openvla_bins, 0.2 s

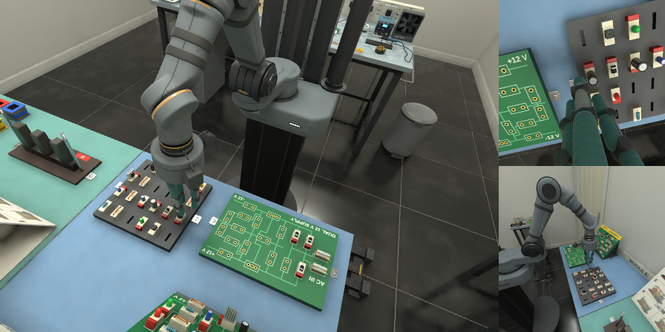R -156 94 677, -8 67 74, -99 3 -14, 26. Base. Camera 1466, 9 -67 -73

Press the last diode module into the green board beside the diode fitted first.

102 126 132 128 128 128 52 128 128 128
